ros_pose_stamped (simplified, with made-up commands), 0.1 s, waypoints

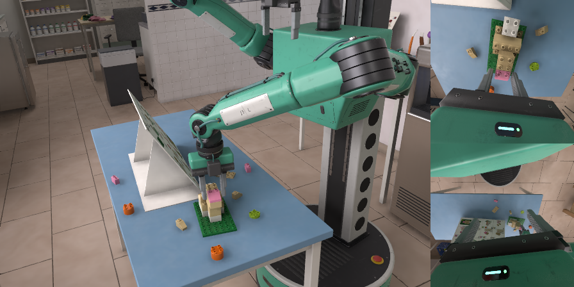R 261 -5 467, 0 0 -100, 0 100 0, 110. L 593 100 103, -1 0 -100, -93 36 1, 41. Base. Camera 1025 807 645, -48 -76 -43, -83 56 -6
right_pose: {position: {x: 0.2606, y: -0.0046, z: 0.4667}, orientation: {x: 0.000, y: -1.000, z: 0.001, w: 0.001}}
right_gripper: {position: 0.1100}
left_pose: {position: {x: 0.5926, y: 0.0996, z: 0.1028}, orientation: {x: 0.564, y: -0.826, z: -0.002, w: 0.002}}
left_gripper: {position: 0.0415}
base: {forward: 0.0000, left: 0.0000, turn_left: 0.000}

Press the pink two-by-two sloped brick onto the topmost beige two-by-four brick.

right_pose: {position: {x: 0.2598, y: -0.0040, z: 0.4670}, orientation: {x: 0.000, y: -1.000, z: 0.001, w: 0.000}}
left_pose: {position: {x: 0.5925, y: 0.0995, z: 0.1022}, orientation: {x: 0.558, y: -0.830, z: -0.003, w: 0.002}}
base: {forward: 0.0001, left: -0.0006, turn_left: 0.000}
